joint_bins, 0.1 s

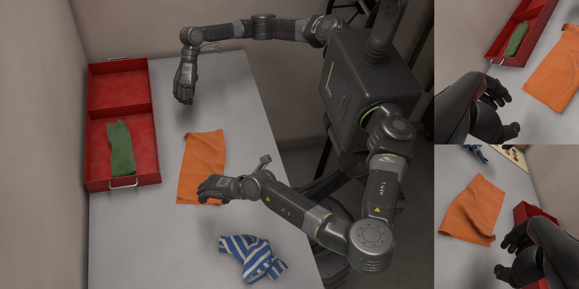R joints 47 52 -39 87 95 -74 -50, 491 -265 127, 3 9 -100, 34 94 9, 27, tips 15 25 124, 21 68 126, 4 67 125, -12 68 121, -28 70 109. L joints 94 62 -106 116 64 -37 31, 467 184 150, 11 -7 -99, -79 60 -13, 35, tips 15 -22 124, 21 -71 125, 4 -72 125, -12 -72 122, -28 -74 109. Torso joints 358. Base. Camera 572 825 1234, -10 -61 -79, -99 16 0

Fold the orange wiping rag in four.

128 128 128 128 128 128 128 71 128 128 128 128 128 128 128 128 128 128 128 128 128 128 128 128 121 127 118 152 132 98 94 128 128 128 128 128 128 128 128 128 128 128 128 128 128 128 128 128 128 128
